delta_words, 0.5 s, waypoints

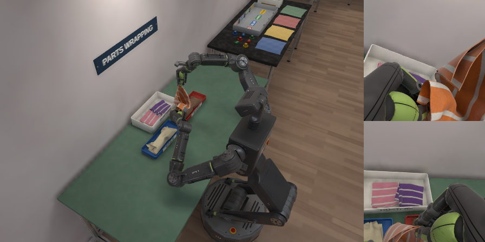R -28 1031 1287, -13 95 -27, -49 17 86, 0, tips 13 38 126, 21 50 126, 4 51 126, -13 46 122, -28 49 109. L -30 1190 1219, 32 37 87, 94 -1 -34, 0, tips 15 -43 123, 24 -51 126, 4 -45 125, -13 -47 121, -27 -49 109. Base. Camera 1407, -1 73 69, 100 1 0

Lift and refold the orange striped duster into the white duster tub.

Rt504523492i499489496m500493497l500501500 L left 1 down 23 near 2 tipnear 2 cw 1 tipleft 1 open 45t500530501i497474499m500470501r499473501l500471500 B500500500
